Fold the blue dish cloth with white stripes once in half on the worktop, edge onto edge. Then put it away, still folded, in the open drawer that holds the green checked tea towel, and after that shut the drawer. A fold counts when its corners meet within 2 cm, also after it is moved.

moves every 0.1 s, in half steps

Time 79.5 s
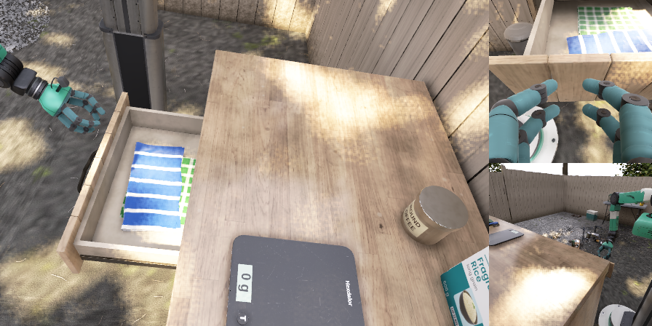C552 R417694427583555496495501400030t518477647i518523646m482523646r482477646e360581422

R503562508499500474500
R517544507498500484500
R526528504
R537516499
R546512499
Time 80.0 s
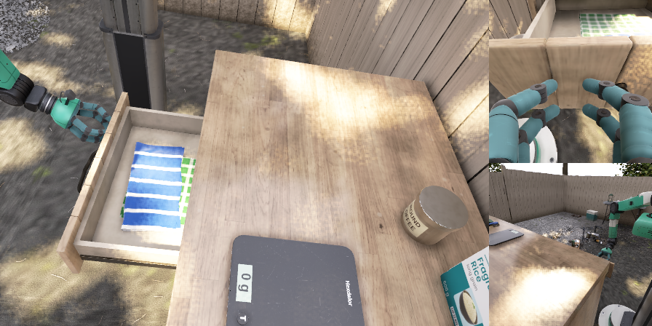C552 R423703428588547496495500400029t518477647i518523646m482523646r482477646e362598425

R549508500
R556506500
R567504499i500501501
R582502498
R596502497
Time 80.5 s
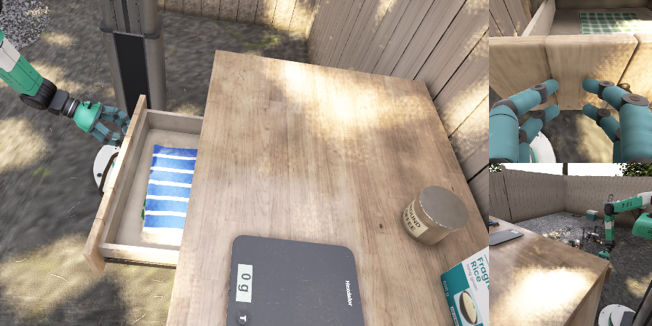C552 R440704428588547496495500400029t518478646i518522646m482523646r482477646e375601417

R605502496
R609502496t500499500
R609500496i500501501
R609500496
R609500496500500500500i500502501
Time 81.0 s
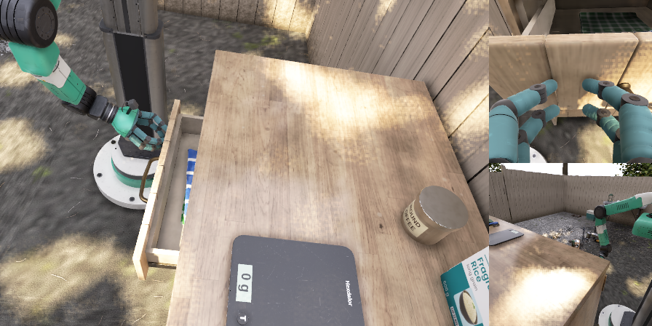C552 R467704426588547496495500400030t518477646i518522646m482523646r482477646e406603407

R609500496
R609500496
R601500495
R589500497
R570500497i500502501
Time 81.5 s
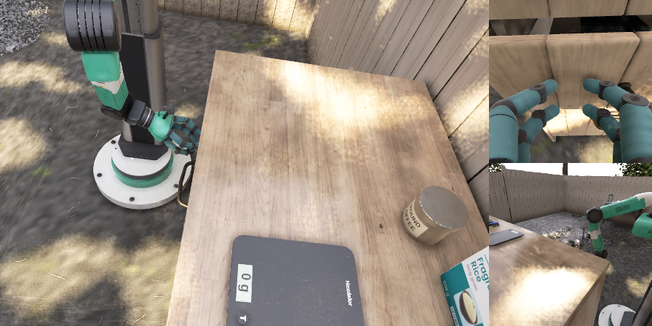C552 R493704425588547496495500400031t518477646i518524647m482523646r482477646e440602407

R553500497
R531500497i500500501
hold
Ri500499500
hold
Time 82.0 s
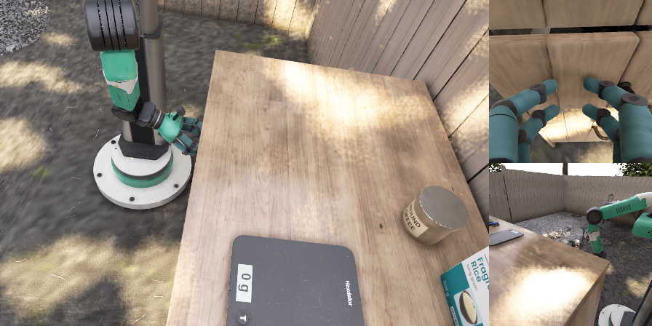C552 R498704425588547496495500400031t518477646i518524647m482523646r482477646e448602409

hold
R504500500
R509500499
R513500499
R515500500
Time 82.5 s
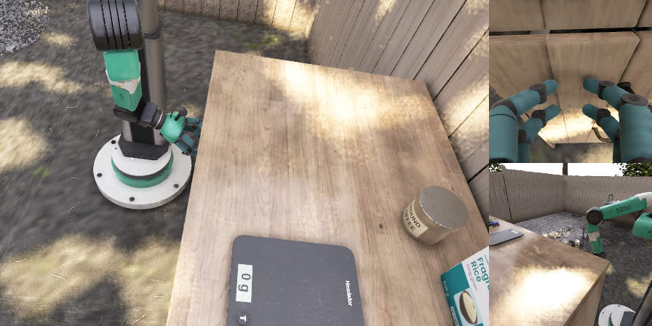C552 R500704425588547496495500400030t518477646i518523647m482523646r482477646e450602410

R513500499i500499499
R511500500i500500499
R511500500
R512500498
R512500498
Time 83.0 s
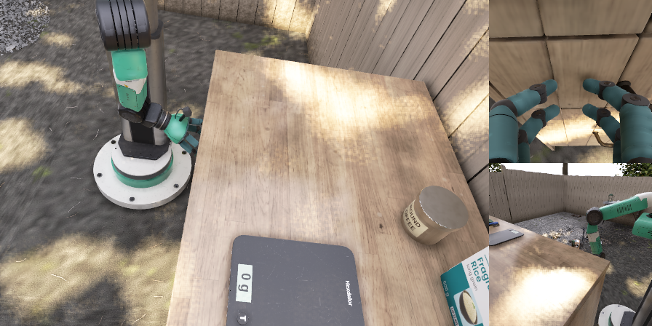C552 R503704425588547496495500400030t518477646i518523646m482523646r482477646e453601411

R511500500
R513500501
R515500500i500500501
R500500500i500501501
Rt500502500i500496500m500495499r500505499
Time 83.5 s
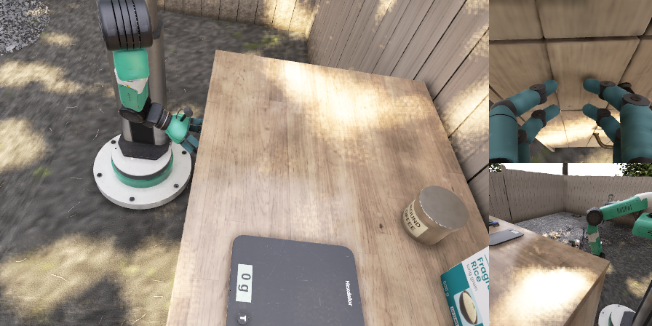C552 R503704425588547496495500400031t518477646i518524646m482523646r482477646e454601411

Rt500507498i500491498m500489497r500511497
Rt500510497i500486496m500485495r500514495
Ri500488496
Ri500492498m500494498r500505498
R496498499t500485503i500517504m500519505r500481505
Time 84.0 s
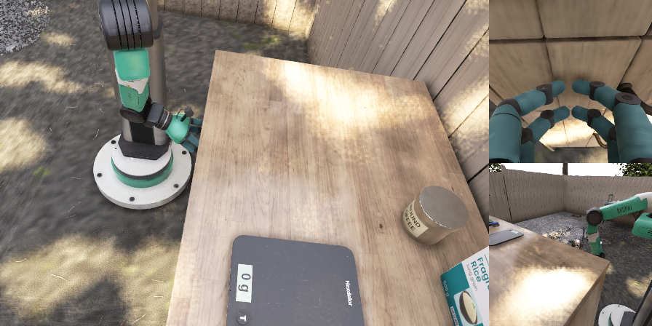C552 R504704425588547496495500400007t518487643i518510642m482509642r482491642e455601411

R487494499t500473503i500530504m500532505r500468505
R473490502t500473502i500531503m500531503r500469503
R456484502m500519500r500481500
R441478503
R428474504i500503500
